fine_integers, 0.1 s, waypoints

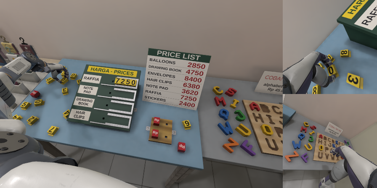R 470 -390 208, 0 0 -100, 98 -18 0, 96, tips 15 -12 123, 21 106 124, 4 106 125, -13 107 122, -28 104 102. L 492 735 45, 0 0 -100, -100 2 0, 29, tips 15 -26 124, 23 -69 125, 6 -69 125, -10 -40 62, -21 -40 56. Base. Head 25 49. Camera 121 33 637, 59 27 -76, 42 -91 0
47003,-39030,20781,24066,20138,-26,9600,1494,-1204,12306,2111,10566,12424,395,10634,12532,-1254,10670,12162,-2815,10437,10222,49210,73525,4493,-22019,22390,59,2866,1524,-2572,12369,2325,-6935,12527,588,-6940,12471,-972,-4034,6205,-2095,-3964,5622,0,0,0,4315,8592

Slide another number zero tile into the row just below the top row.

46972,-39081,20719,24032,20256,-84,9600,1492,-1200,12307,2112,10562,12425,393,10631,12533,-1256,10666,12164,-2815,10434,10224,51314,71904,9664,-21957,22429,32,1504,1720,-4965,11622,2227,-5580,12127,544,-5737,12071,-974,-4035,5940,-2048,-3957,5603,-12,50,0,4296,8595
